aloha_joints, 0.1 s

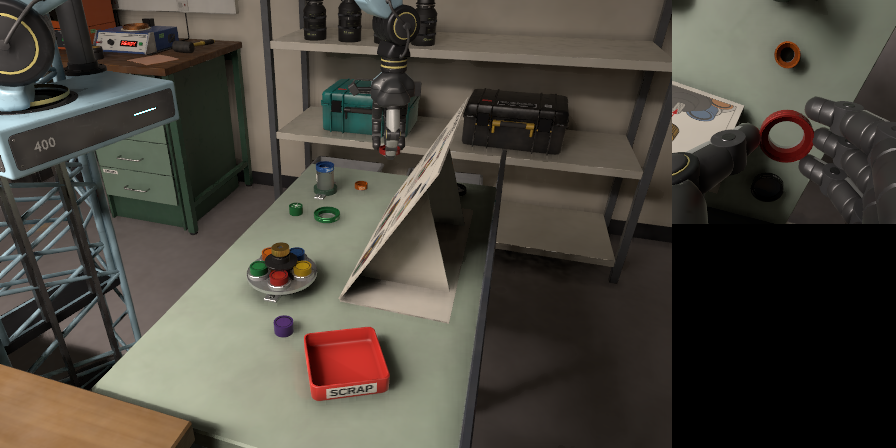R joints -55 48 -2 92 2 40 -67, 493 587 119, 0 0 -100, -48 88 0, 46, tips 0 -34 176, 30 27 177, 0 36 179, -30 26 177. Torso joints 628. Camera 960 -489 553, -44 76 -49, 87 50 -1
[-0.960, 0.836, -0.034, 1.605, 0.039, 0.705, -1.166, 0.31, 0.000, -0.034, 0.176, 0.030, 0.027, 0.177, 0.000, 0.036, 0.179, -0.030, 0.026, 0.177, 0.628]

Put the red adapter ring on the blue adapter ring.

[-0.897, 0.778, 0.077, 1.695, -0.089, 0.675, -1.505, 0.21, 0.000, -0.029, 0.175, 0.030, 0.028, 0.177, 0.000, 0.027, 0.177, -0.030, 0.027, 0.177, 0.628]
